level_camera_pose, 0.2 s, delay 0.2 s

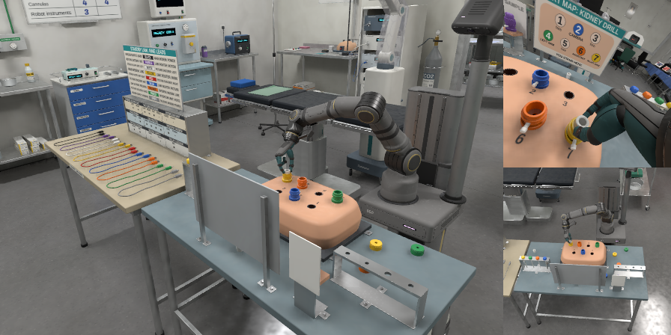R 113 597 1316, 15 94 -30, -89 0 -46, 10, tips 13 24 104, 13 55 105, 6 38 53. Base. Camera 757, -2 40 92, 100 4 0
R528649579515594470411500454010t500500500i500500500m500500500 B500500500

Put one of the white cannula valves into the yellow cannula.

R528649579516594470411500454007t501500500i500499500m500500501
